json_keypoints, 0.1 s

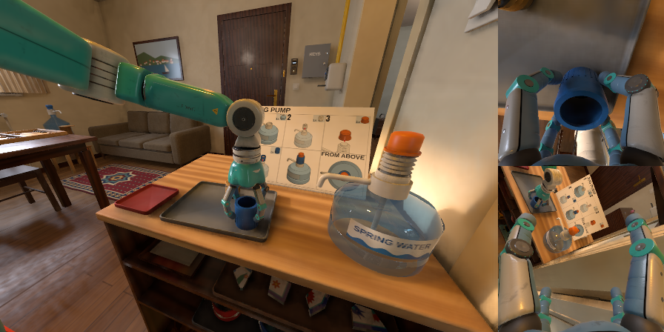R 252 -195 523, 63 60 -50, 73 -68 10, 126, tips 0 -73 123, 72 0 123, 0 72 123, -72 0 123. L 425 252 44, -1 0 -100, 94 -34 -1, 62, tips 0 37 123, 38 0 123, 0 -38 123, -38 0 123. Head 35 22. Camera 153 54 290, 76 54 -37, 58 -82 0
{"right": {"points": [177.2, -266.9, 582.4, 199.1, -145.3, 515.7, 305.4, -244.5, 529.7], "thumb": [0.0, -72.5, 123.2], "index": [72.4, 0.0, 123.3], "middle": [0.0, 72.4, 123.3], "ring": [-72.4, 0.0, 123.3]}, "left": {"points": [425.2, 252.1, 163.9, 463.2, 238.5, 43.7, 385.8, 266.2, 44.2], "thumb": [0.0, 37.2, 123.0], "index": [37.9, 0.0, 123.1], "middle": [0.0, -38.4, 122.8], "ring": [-38.0, 0.0, 122.8]}, "head": [0.616, 0.381]}

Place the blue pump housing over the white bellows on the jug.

{"left": {"points": [425.3, 252.2, 164.1, 453.6, 242.0, 43.9, 395.7, 262.7, 44.2], "thumb": [0.0, 31.5, 123.1], "index": [31.7, 0.0, 123.2], "middle": [0.0, -32.7, 122.8], "ring": [-32.0, 0.0, 122.9]}}
